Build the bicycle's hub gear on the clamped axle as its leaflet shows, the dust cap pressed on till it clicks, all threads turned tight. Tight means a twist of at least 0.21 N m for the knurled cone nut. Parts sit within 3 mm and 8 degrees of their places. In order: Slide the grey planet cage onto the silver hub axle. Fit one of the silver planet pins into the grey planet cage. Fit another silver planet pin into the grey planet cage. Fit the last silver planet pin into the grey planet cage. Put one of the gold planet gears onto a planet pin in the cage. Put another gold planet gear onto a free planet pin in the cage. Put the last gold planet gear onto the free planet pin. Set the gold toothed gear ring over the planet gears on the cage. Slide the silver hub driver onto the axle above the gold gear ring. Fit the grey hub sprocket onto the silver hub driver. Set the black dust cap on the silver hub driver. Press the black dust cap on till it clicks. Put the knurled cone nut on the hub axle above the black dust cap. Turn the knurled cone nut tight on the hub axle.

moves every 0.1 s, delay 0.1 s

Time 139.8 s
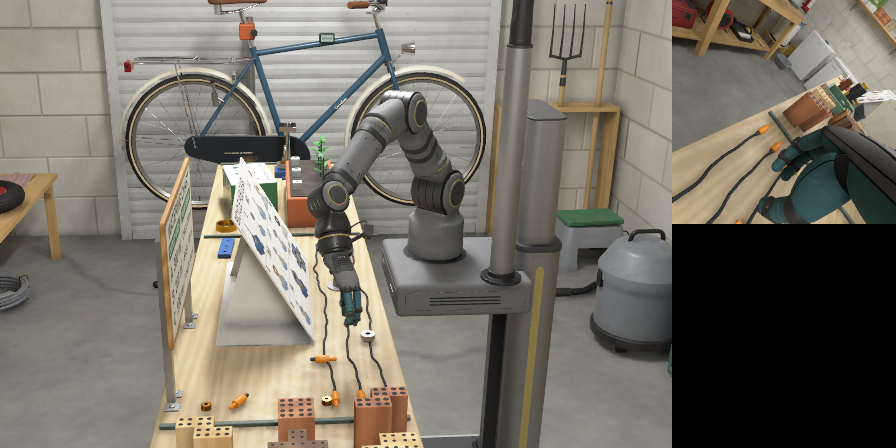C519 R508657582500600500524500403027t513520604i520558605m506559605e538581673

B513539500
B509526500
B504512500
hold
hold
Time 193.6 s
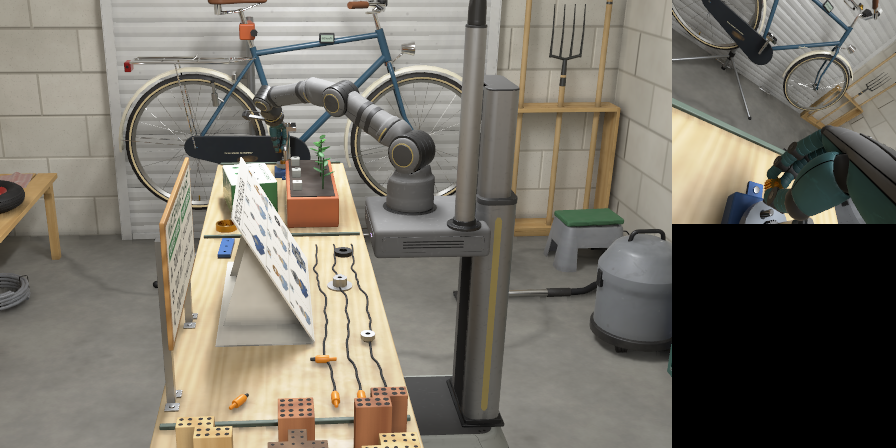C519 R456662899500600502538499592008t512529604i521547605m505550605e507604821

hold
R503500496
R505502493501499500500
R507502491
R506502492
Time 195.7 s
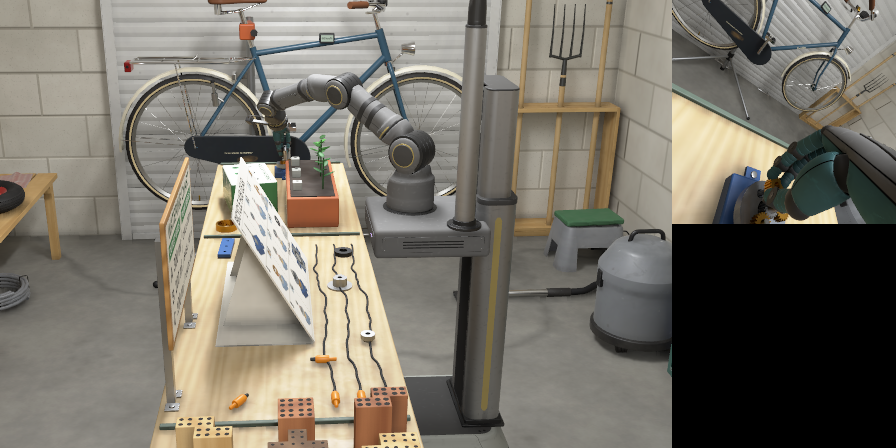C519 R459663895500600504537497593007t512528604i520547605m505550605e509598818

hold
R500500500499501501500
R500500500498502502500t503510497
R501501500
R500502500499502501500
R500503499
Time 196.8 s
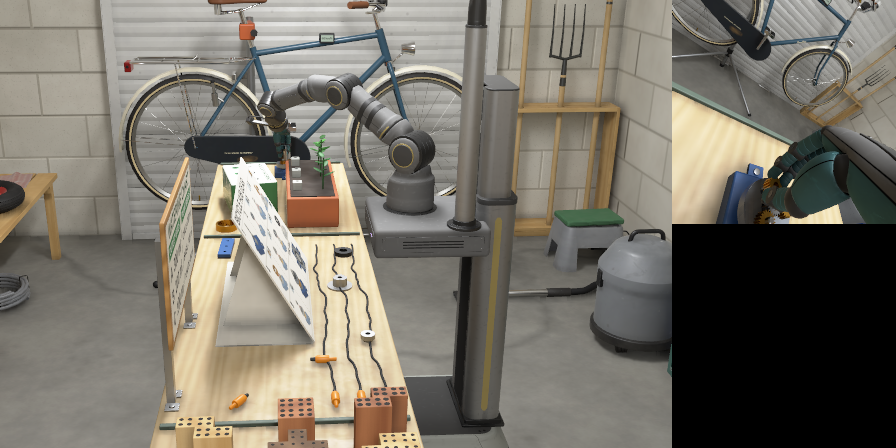C519 R459665895499600502540499592009t513528605i520548606m506550605e509598818

hold
hold
R500503499
R500506499
R500508500
R500507500
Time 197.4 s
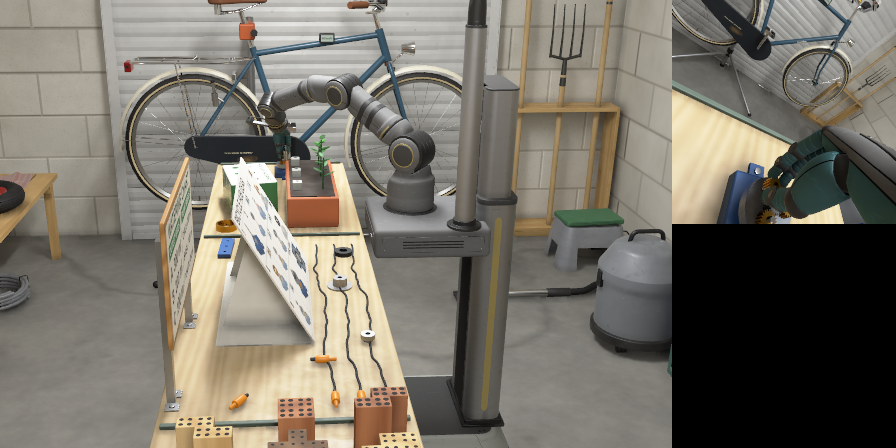C519 R459666895499600502540499592009t514528605i520548606m506550605e509599818

R500505500
hold
hold
hold
Rt500505498i499496498m500498499
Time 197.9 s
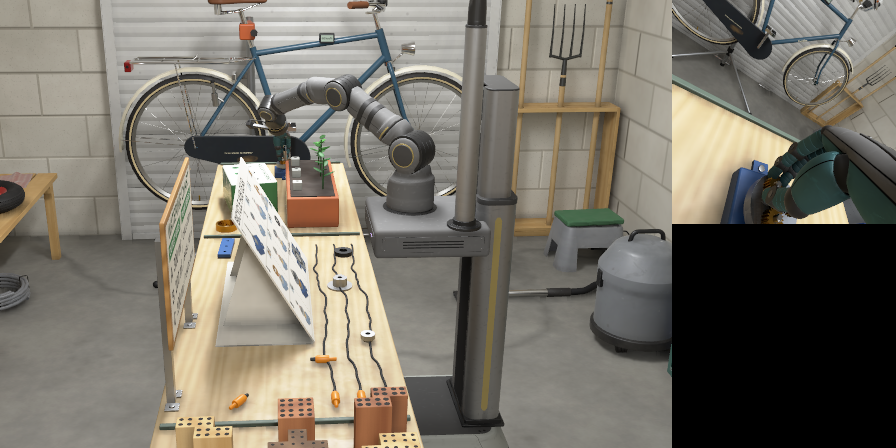C519 R459668895499600502540499592009t514528605i520548606m506550605e508599818

Rt500502500i500499500m500499500
Rt500499500i500501500m500501500
Ri500502500m500502500
Rt500498500i500502500m500502500
Rt500498500i500502500m500503500
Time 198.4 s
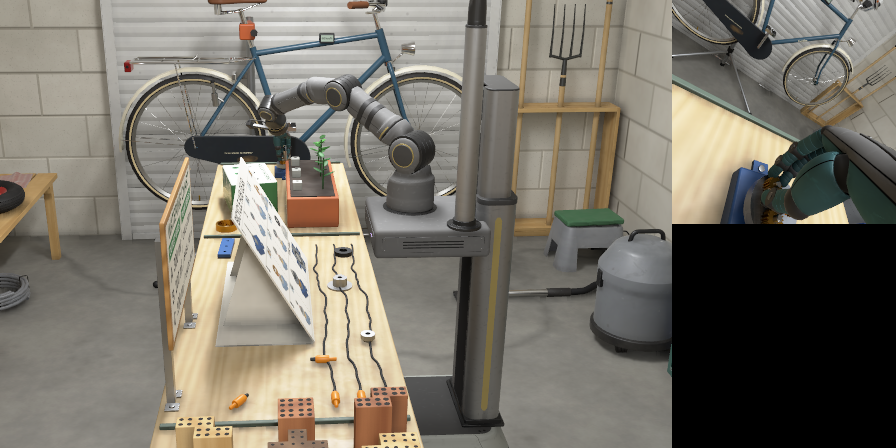C519 R459668895499600502540499592012t513526605i520550606m506551606e508599818

Rt500495500i500507500m500505500
Rt500490500i500511500m500510500
Rt500486500i500515500m500514500
Rt500483500i500517500m500517500
Rt500482500i500518500m500518500
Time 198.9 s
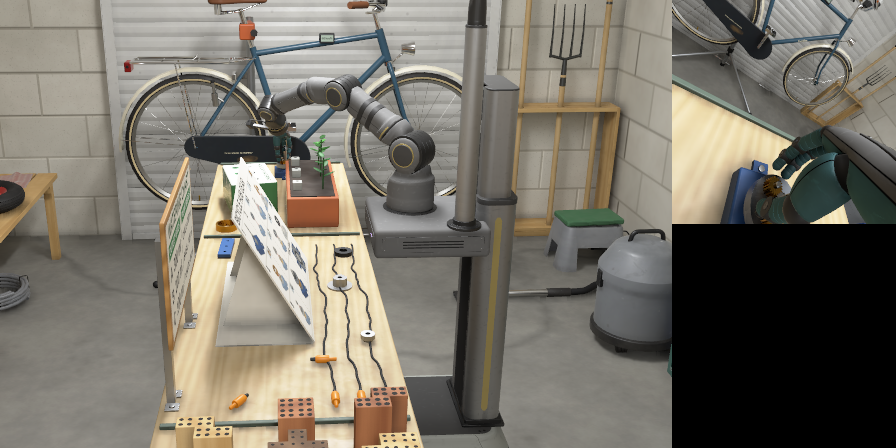C519 R459668895499600502540499592036t513515605i520563606m506564606e508599818

Rt500486499i500514499m500514499
hold
hold
Ri500501500
hold
R500498500
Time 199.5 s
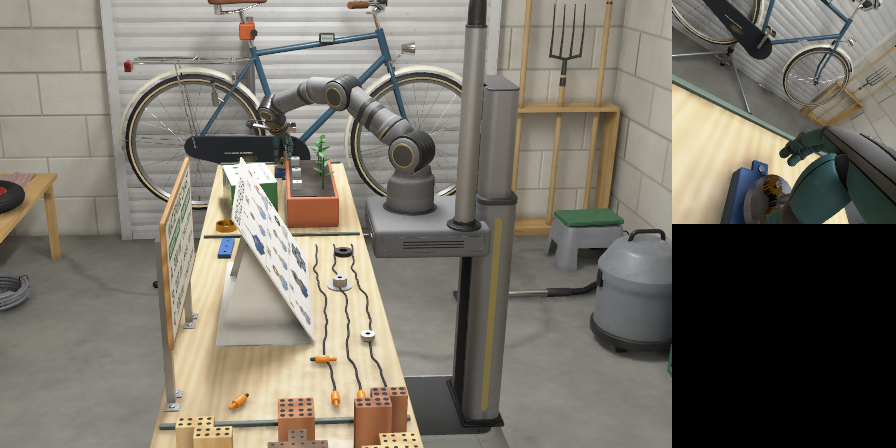C519 R459668895499600502540499592069t513499604i520580605m506580605e508599818

R500493500
R499486501
R496481505
R493477509
R491468511
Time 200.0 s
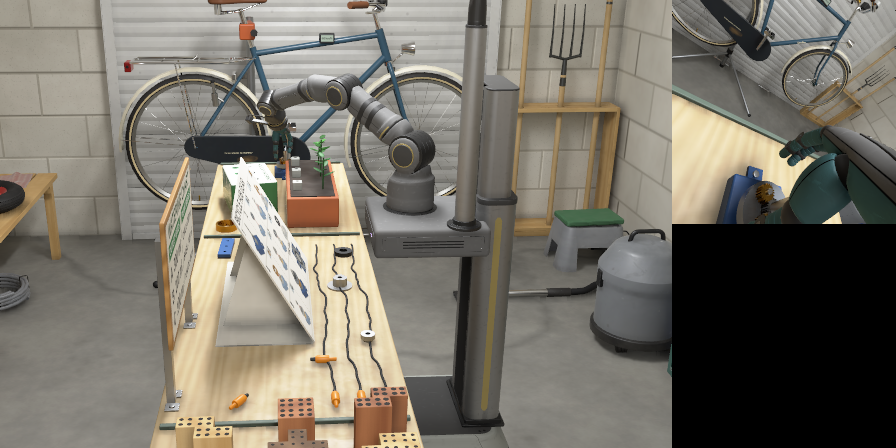C519 R459663896499600502540499592069t513499604i520580605m506580605e509599819

R491459508500499500500
R491454492500497500500
R491455471500495500500
R489468449500493500500
R488482434500491500500
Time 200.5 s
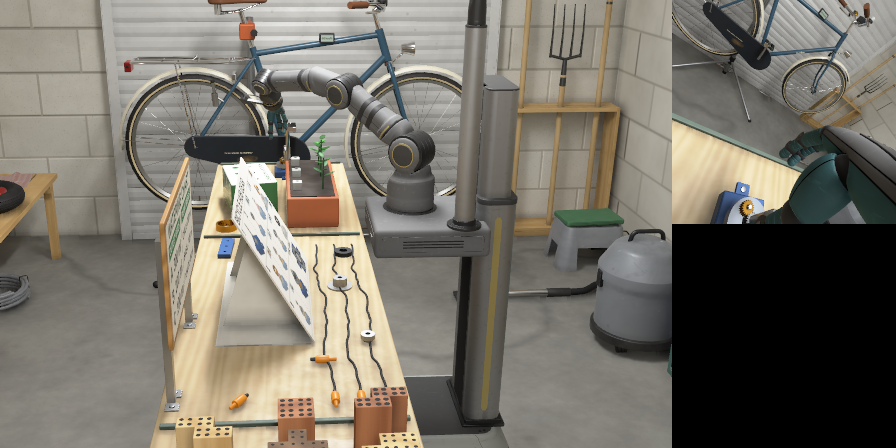C519 R455646893498600502536499593069t513499604i520580605m506580605e509598818

R487494427500490499500
R487498425499490499500
R486499425499490499500
R486500425499490499500
R486500425499490499500
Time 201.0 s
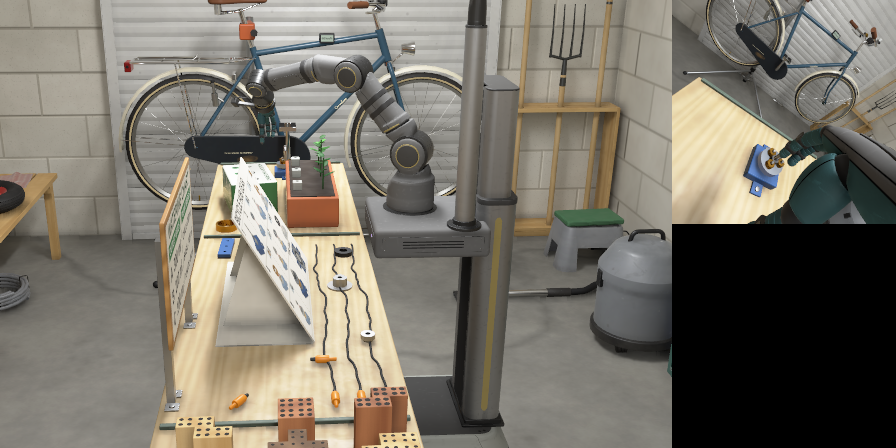C519 R449643862499600502522499597069t513499604i520580605m506580605e515583802

R486500425499490499500
R486500426499490500500e509491481
R486500425499490500500
R486499426500490500500
R486499425500490499500
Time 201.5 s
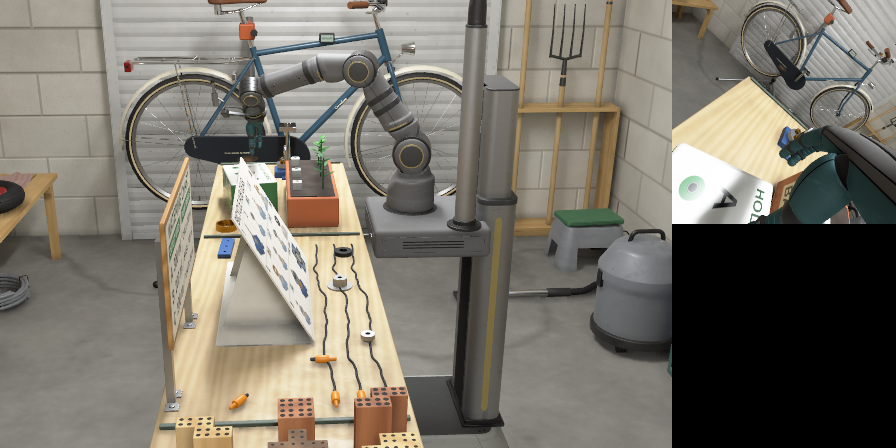C519 R443643829499600501507499600069t513499604i520580605m506580605e519578792

R486500425500490499500
R486500426499490499500
R486500426499489500500
R486500426499489500500
R486503426499489500500
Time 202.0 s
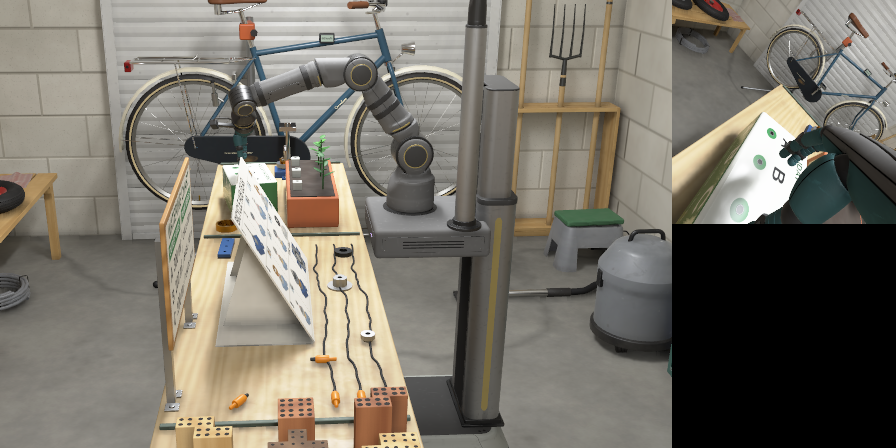C519 R437643797499600501492499600069t513499604i520580605m506580605e518579783

R487508427499490500500
R488521434499491500500
R490536444500492500500
R493548462
R496552479
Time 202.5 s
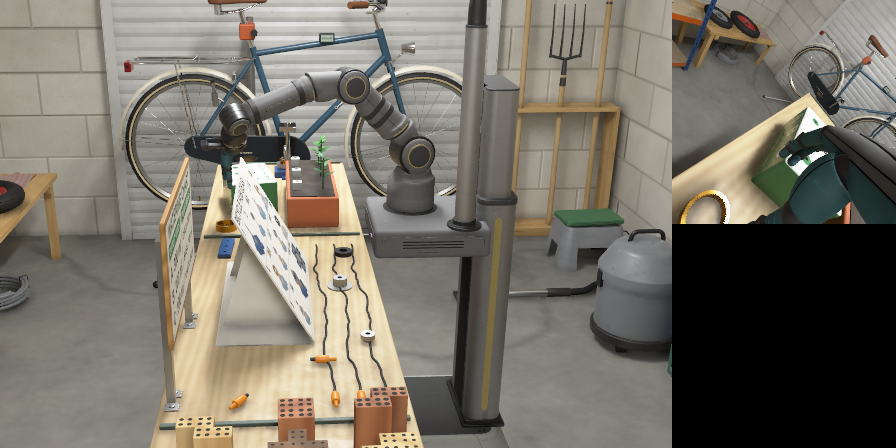C519 R431651768500600500478500598069t513499604i520580605m506580605e512586773

R498546492499499500500e487515496
R499537498
R500522501
R500510501
hold
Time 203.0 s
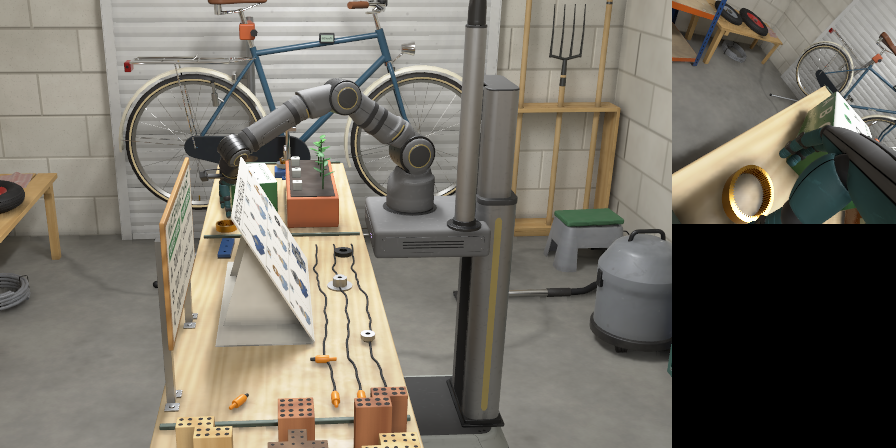C519 R431668764500600500477500597069t513499604i520580605m506580605e506592770

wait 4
R500499502
hold
hold
hold
R500500501
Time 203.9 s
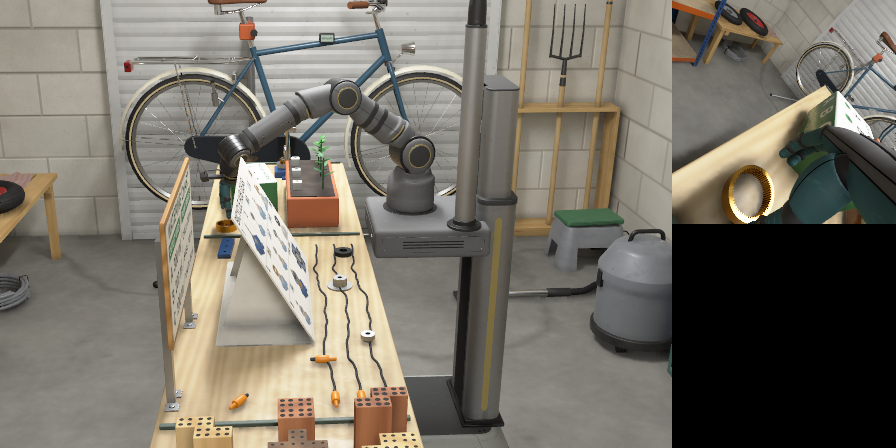C519 R431668765500600500477500597069t513499604i520580605m506580605e506592770

hold
R500501501
R499508501
R498517500
R498520500
R498519500
R499516501
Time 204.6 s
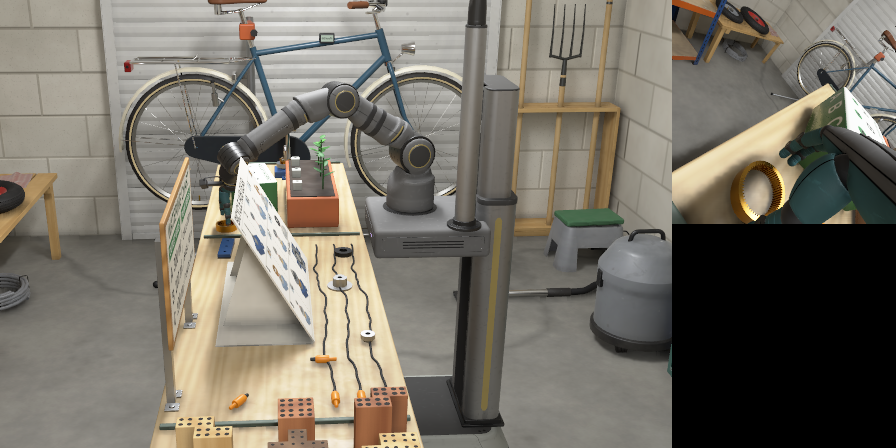C519 R430673765500600500477500597069t513499604i520580605m506580605e505594769

R500514501
R500509501
hold
hold
hold
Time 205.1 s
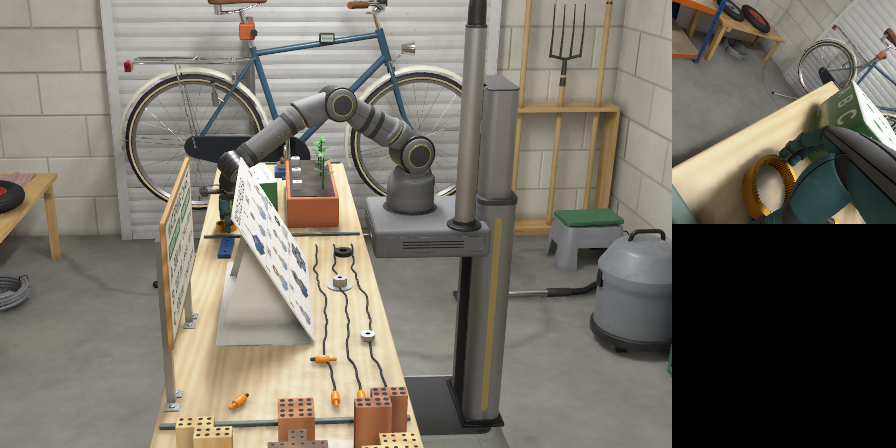C519 R430678765500600500477500597069t513499604i520580605m506580605e503597769

Rt500504500i500497500m500497500
Rt500506500i500494500m500494500
Rt500506500
Rt500506500i500494500m500495500
Rt500506500i500494500m500495500
Rt500505500i500495500m500495500
Rt500501500i500499500m500495500
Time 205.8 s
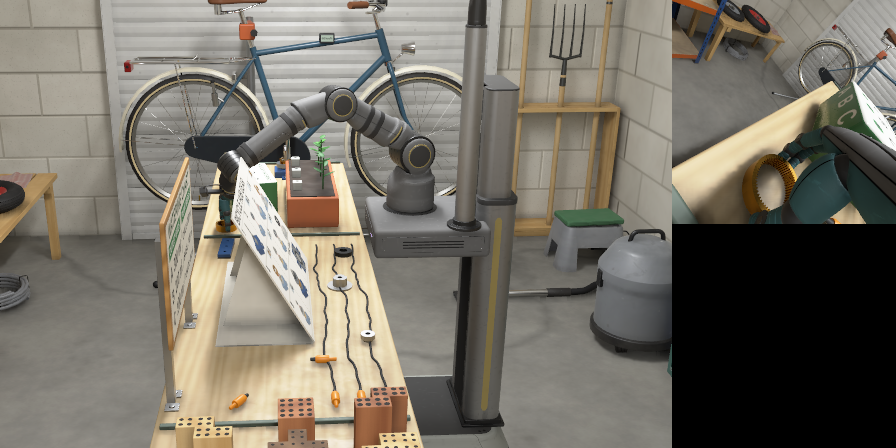C519 R430678765500600500477500597055t513506604i520572605m506573605e503597769

Rt500502500m499500500
Rt500510500i499495500m500497500
Rt501519499i499491500m500494500
R500499501t501523497i499489499m500490498
R500493501
R500486501i499488499m500489498
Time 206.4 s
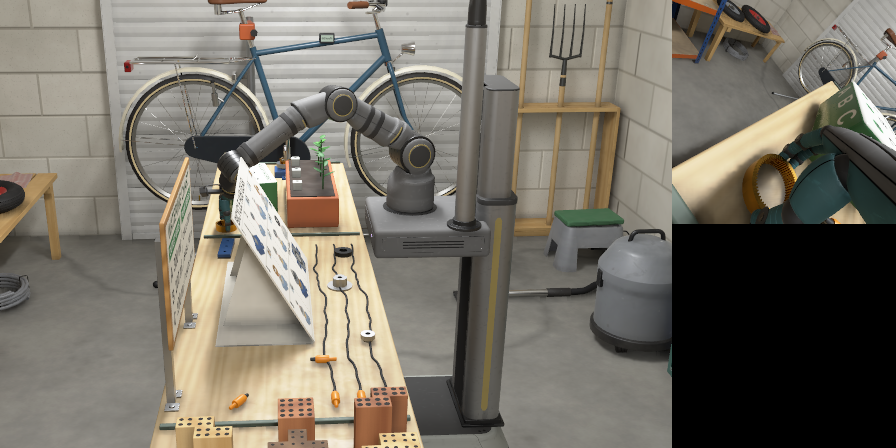C519 R430678765500600500477500597050t513508605i520571605m505571605e503597769

R500475500
R500467501m500490498
R500454502
R501445506
R505443521
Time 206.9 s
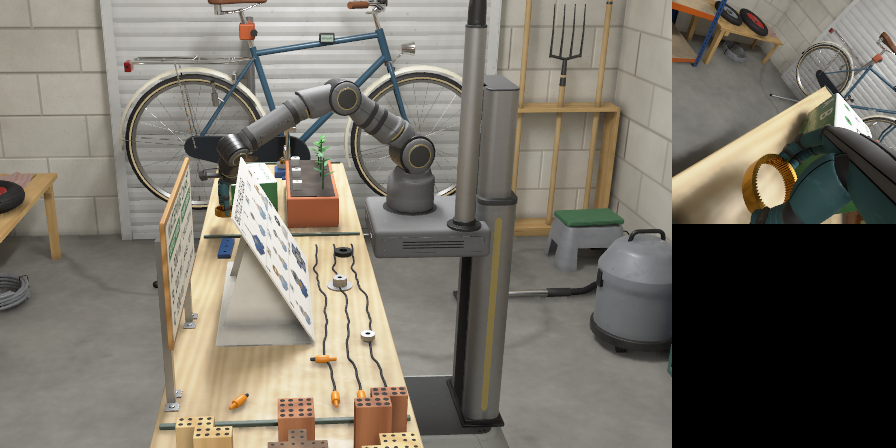C519 R430665765500600500477500597050t513508605i520571605m506571605e506593770

R510450540
R515465558
R517480569
R519491574
R519497576
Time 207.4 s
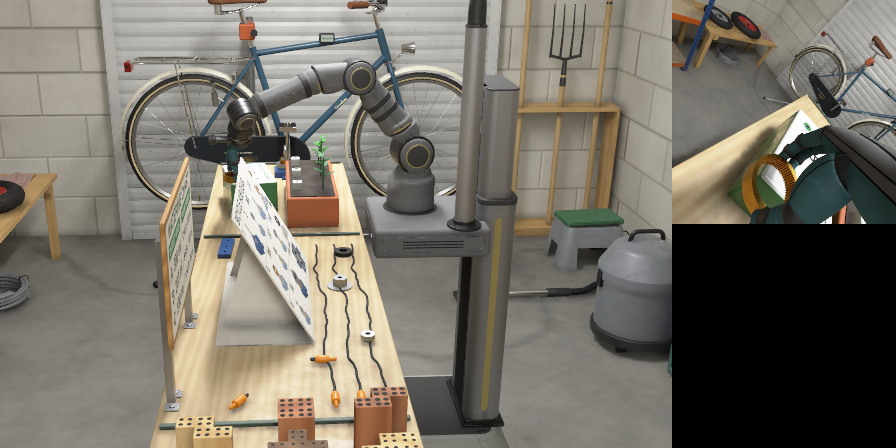C519 R435648785500600499477500597050t513508605i520571605m506571605e516581778

R519499576
R519499576
R519499575
R519499575
R519499576
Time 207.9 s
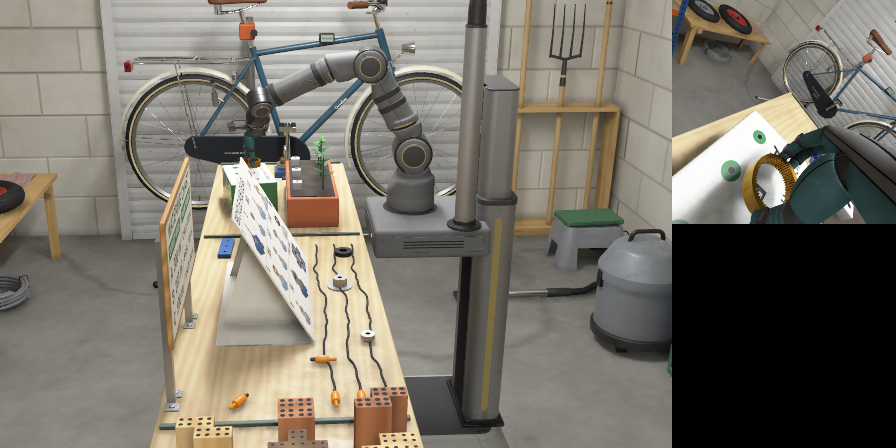C519 R443648817500600499477500597050t513508605i520571605m506571605e525574787

R518499576
R519499576e504500521
R519500575
R519500575
R519499575501500500500
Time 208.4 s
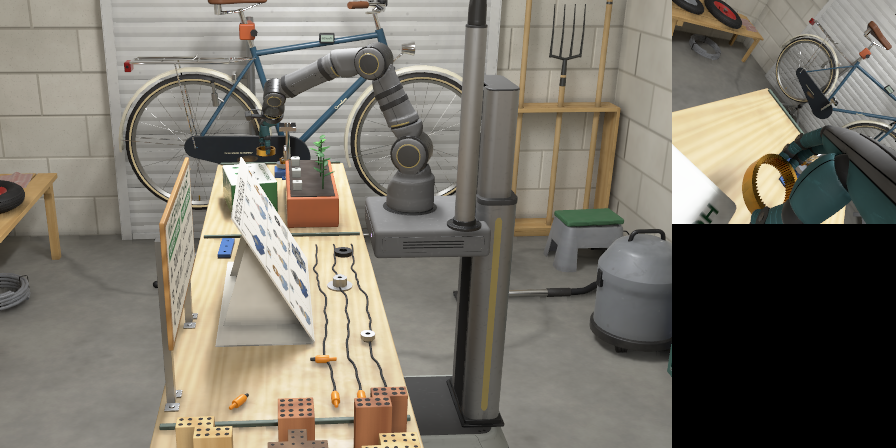C519 R452648850500600499477501597050t513508605i520571605m506571605e528574795

R518499575
R518499574
R517500569
R515501561
R512506545
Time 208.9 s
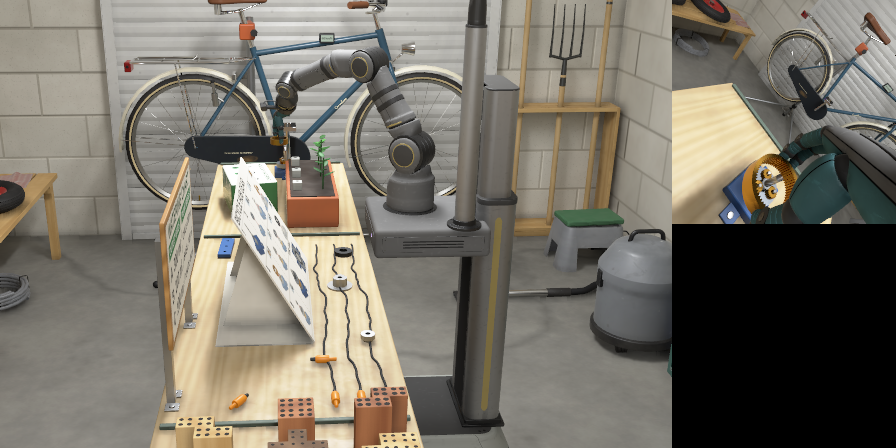C519 R459648882500600500477500597050t513508605i520571605m506571605e525578806

R508510530
R504509515
R501505506
hold
hold
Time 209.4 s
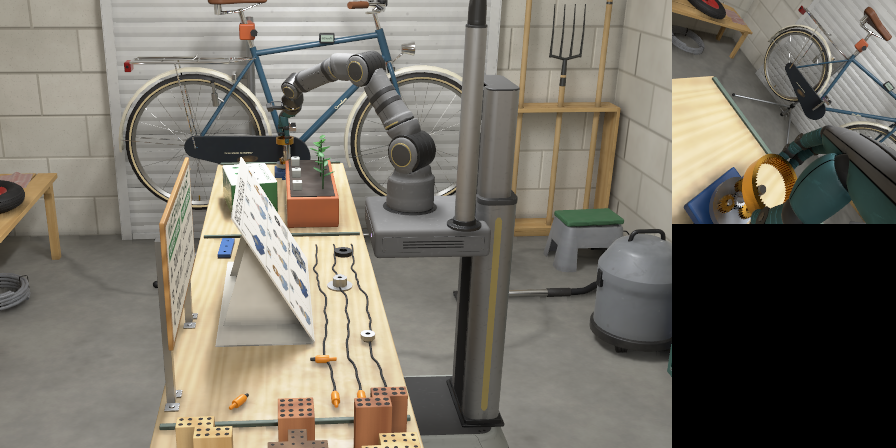C519 R462651892500600500477500597050t513508605i520571605m506571605e524582813

hold
hold
hold
R499500498
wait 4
R500504500
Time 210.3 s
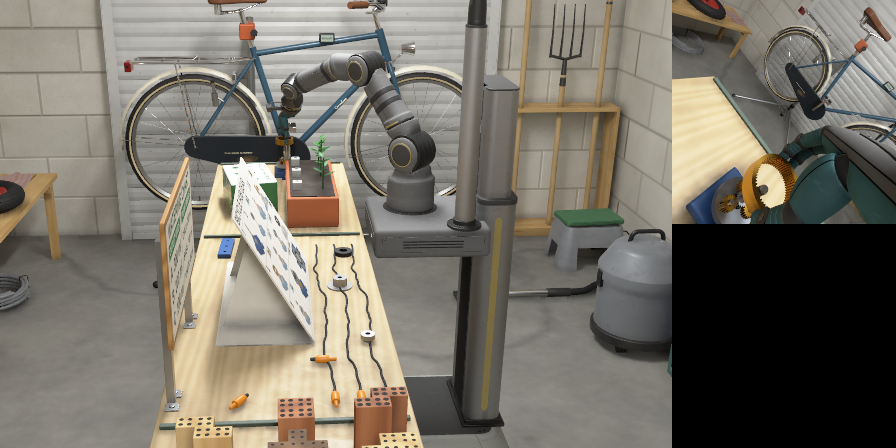C519 R462651891500600500477500597050t513508605i520571605m506571605e523582813

R501508500
R501512501
R501513501
R500514501
R500514500
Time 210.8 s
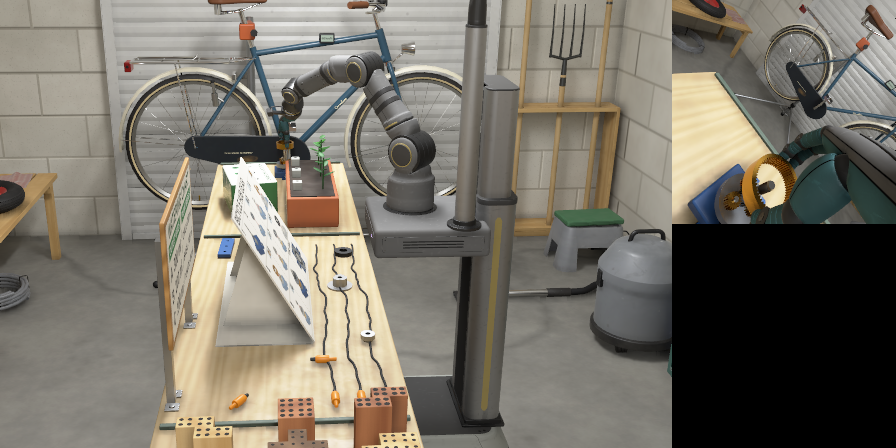C519 R462655892500600500477500597050t513508605i520571605m506571605e523582813

R500513500500500501500
R500513500
R500513500
R500512500
R500511500
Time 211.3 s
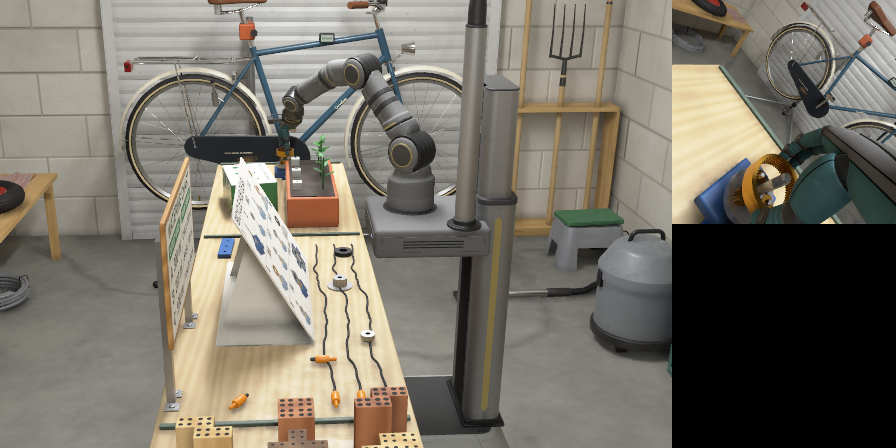C519 R462661892499600500477500597050t513508605i520571605m506571605e521584814

R500510500
R500508500
R500505500
R500503500
R499502499
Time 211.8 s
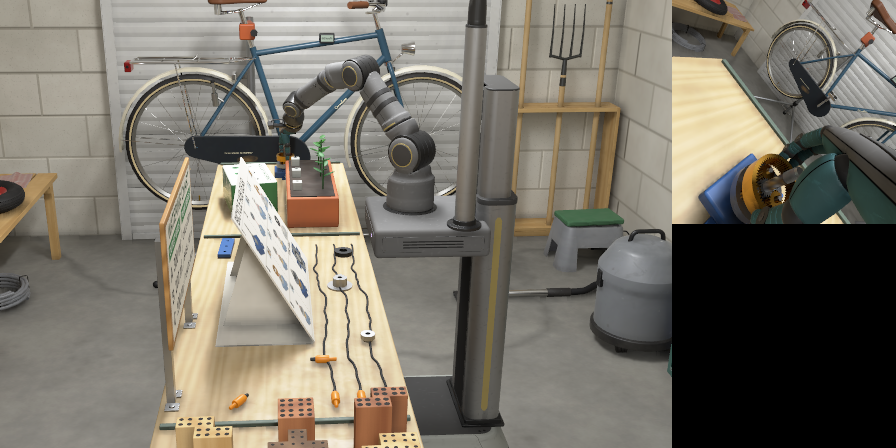C519 R462665892499600500477500597050t513508605i520571605m506571605e520585815

R499502499
hold
R500500500
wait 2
R500501500
R500503500
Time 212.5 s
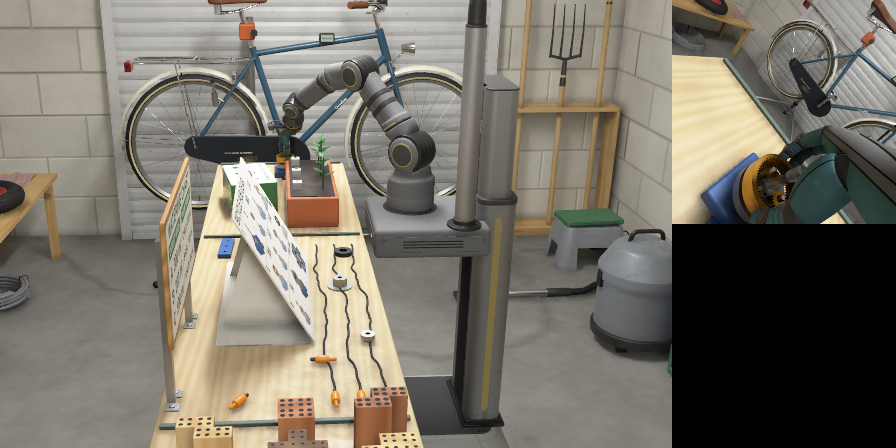C519 R462666892499600500477500597050t513508605i520571605m506571605e519585815

R500504500
R500504500
hold
hold
hold
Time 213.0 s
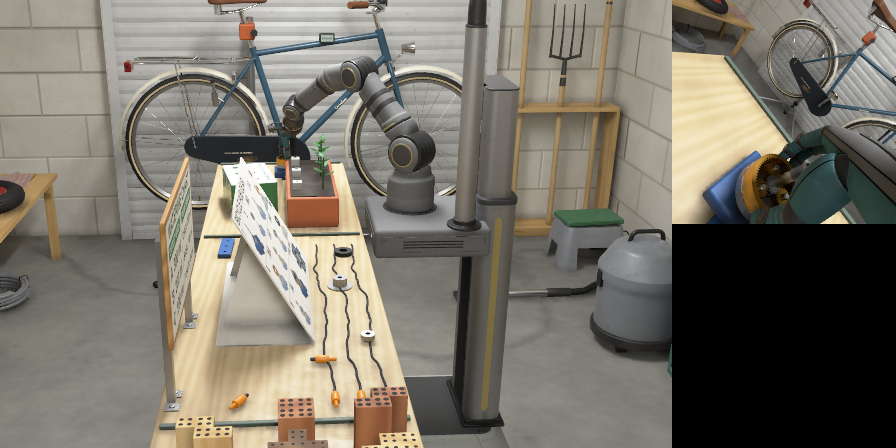C519 R462667892499600500477500597050t513508605i520571605m506571605e519586815

R500500500t500516498i499491500m500492499
Rt500505500i500497500m500497500
Rt500499500i500501500m500501500
Rt500499500i500501500m500501500
Rt500499500i500502500m500502500
Rt500498500i500503500m500502500
Rt500494500i500506500m500506500
Rt500493500i500506500m500506500
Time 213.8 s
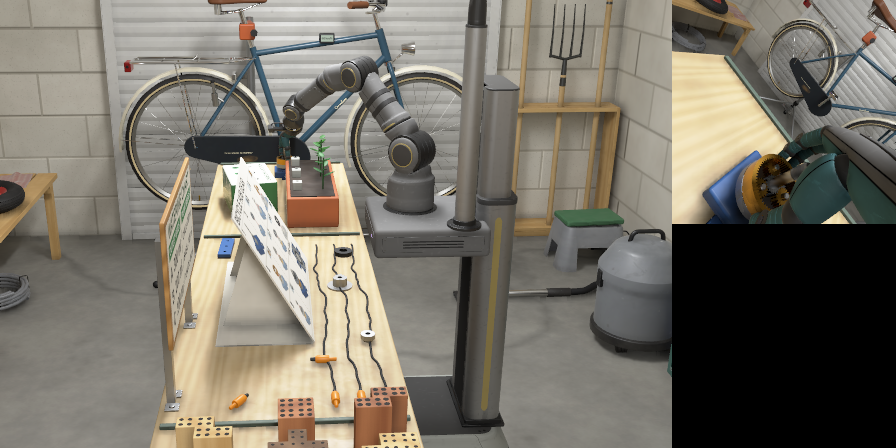C519 R462667892499600500477500597056t512505604i520574605m506573605e519586815

Rt500495500i500504500
hold
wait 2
R500498500
R500492500
R500485500
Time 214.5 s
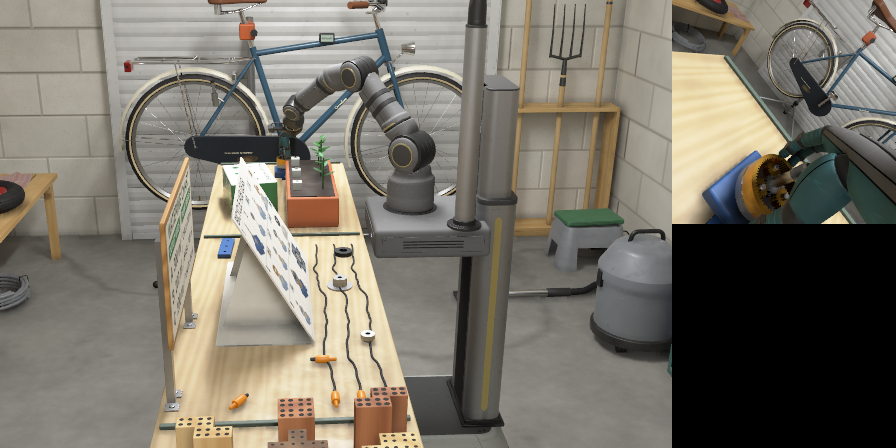C519 R462667892499600500477500597068t512499604i520579605m506579605e519586815

R499476500
R499467499
R500457496
R501451489
R504462468e522479479
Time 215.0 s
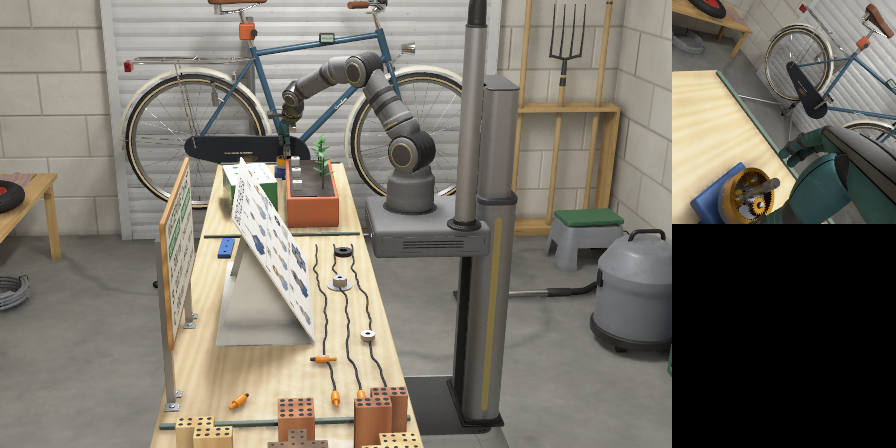C519 R462654891499600500477500597068t512499604i520579605m506579605e522582813

R505479445
R507493429
R508499423
R509500422
R508501422
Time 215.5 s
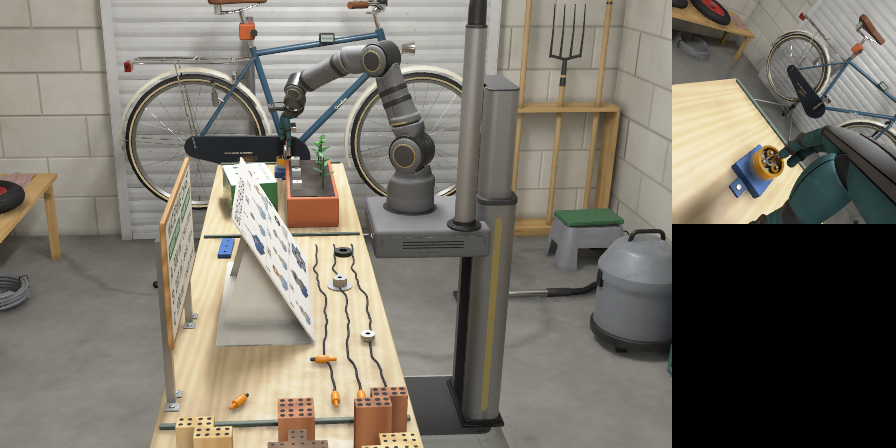C519 R465647867499600501477499597068t512499605i520579605m506579605e533573800

R507501422499500499500
R506501422
R504501422
R503500423
R501500423
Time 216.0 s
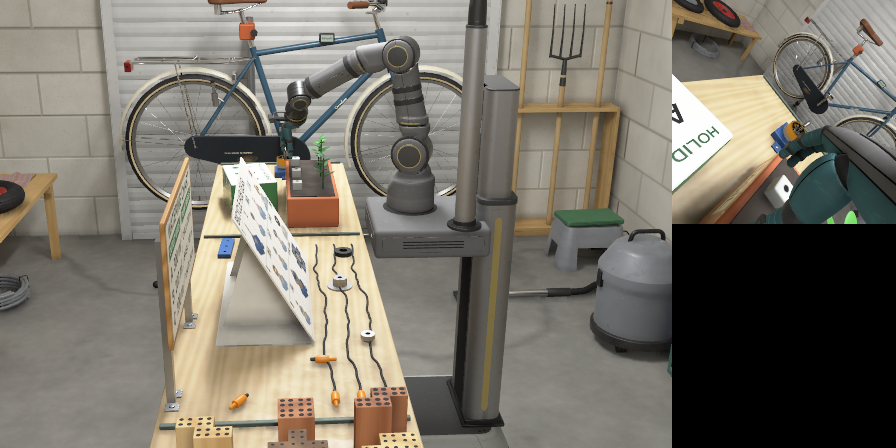C519 R468647833499600500476499597068t512499605i520579605m506579605e545568790

R500500422
R499501422
R500501422
R502501422
R505500422499498500500
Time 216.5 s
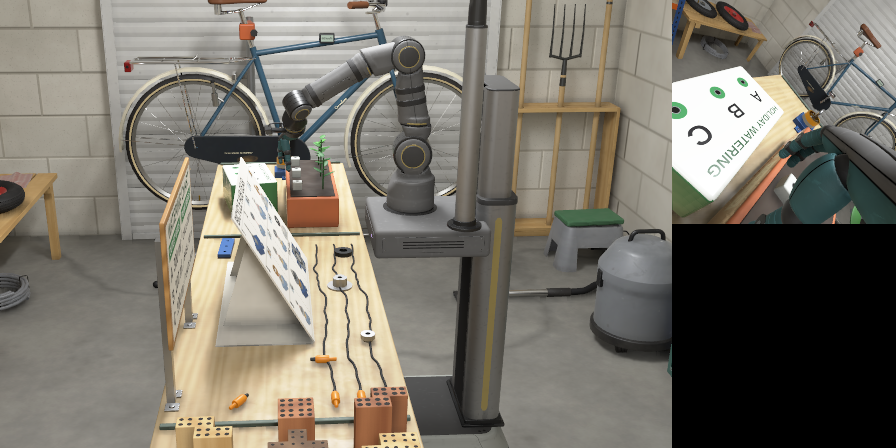C519 R468647799499600500477500597068t512499605i520579605m506579605e548568786

R509500423499490500500
R513500424500480499500
R517500425500472499500
R521500427500469499500
R523500427499468500500
